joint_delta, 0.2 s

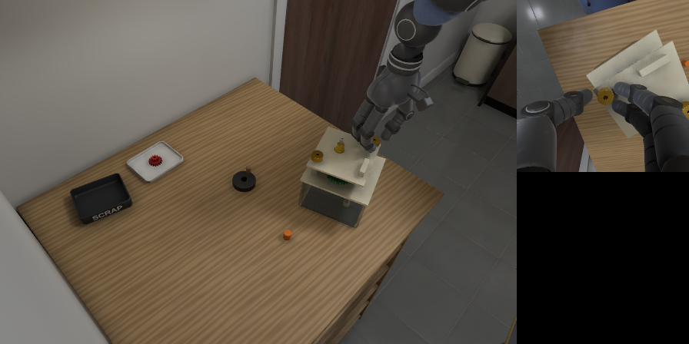R joints 136 46 -120 131 -74 26 104, 569 -239 178, 0 0 -100, 40 92 0, 30, tips 0 -27 177, 15 26 178, -15 25 178. Torso joints 591. Base. Camera 386 428 754, 41 -53 -74, -77 -63 3

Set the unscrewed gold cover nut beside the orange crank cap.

R495504503503502496732501t500500500i500501500m500500500 T502 B500500500
